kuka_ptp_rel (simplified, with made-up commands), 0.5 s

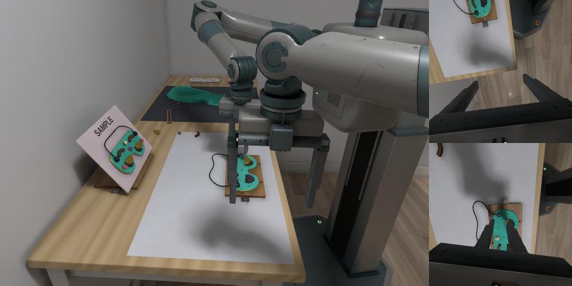R joints 105 11 -108 122 -85 69 -140, 420 22 64, 0 0 -100, -92 38 0, 35. L joints 125 74 -113 122 -77 94 -57, 457 425 183, 0 0 -100, -97 24 0, 128. Torso joints 621. Base. Camera 621 823 516, -13 -88 -47, -99 15 0

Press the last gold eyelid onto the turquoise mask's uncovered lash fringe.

R: PTP_REL {A1 1.72, A2 13.16, A3 -5.81, A4 -8.98, A5 3.00, A6 -0.60, A7 23.56}
L: PTP_REL {A1 0.05, A2 0.16, A3 0.01, A4 -0.04, A5 0.00, A6 0.06, A7 -0.17}
